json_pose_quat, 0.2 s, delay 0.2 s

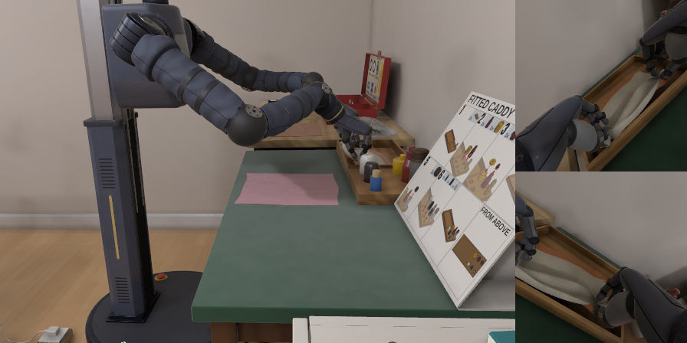R 618 -4 802, 10 12 -99, 99 4 11, 0, tips 15 36 123, 17 57 124, 7 44 70, -10 41 61, -22 41 54. L 602 174 803, 8 -14 -99, -97 21 -10, 1, tips 18 -43 122, 25 -63 127, 6 -55 122, -10 -42 61, -22 -40 54. Base. Camera 453 -1313 1150, -10 95 -29, 100 9 -3
{"right": {"position": [0.618, -0.004, 0.802], "rotation": [0.006, -0.688, -0.721, -0.081], "gripper": 0.000, "thumb": [0.015, 0.036, 0.123], "index": [0.017, 0.057, 0.124], "middle": [0.007, 0.044, 0.070], "ring": [-0.010, 0.041, 0.061], "little": [-0.022, 0.041, 0.054]}, "left": {"position": [0.602, 0.174, 0.803], "rotation": [0.015, 0.625, -0.776, 0.079], "gripper": 0.001, "thumb": [0.018, -0.043, 0.122], "index": [0.025, -0.063, 0.127], "middle": [0.006, -0.055, 0.122], "ring": [-0.010, -0.042, 0.061], "little": [-0.022, -0.040, 0.054]}, "base": [0.000, 0.000, 0.000]}

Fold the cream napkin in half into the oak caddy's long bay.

{"right": {"gripper": 0.021, "thumb": [0.015, 0.022, 0.124], "index": [0.015, 0.072, 0.125], "middle": [0.006, 0.044, 0.074], "ring": [-0.010, 0.040, 0.066], "little": [-0.021, 0.040, 0.058]}, "left": {"gripper": 0.037, "thumb": [0.015, -0.020, 0.125], "index": [0.024, -0.072, 0.125], "middle": [0.006, -0.072, 0.126], "ring": [-0.010, -0.041, 0.064], "little": [-0.021, -0.039, 0.059]}}
